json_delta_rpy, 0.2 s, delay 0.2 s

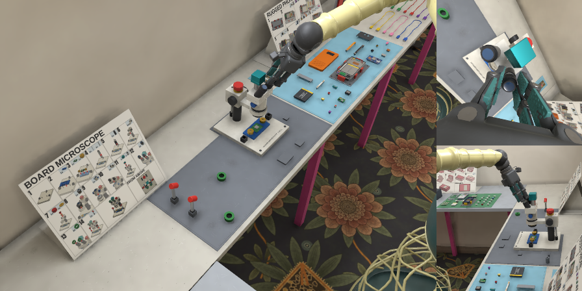R 713 -427 279, 39 -19 -90, 16 -95 27, 27. Camera 677 794 1204, 13 -67 -73, -98 -20 0

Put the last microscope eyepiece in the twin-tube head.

{"arm": {"position": {"x": 1.2, "y": -0.9, "z": -4.6}, "grip": 0.17}}
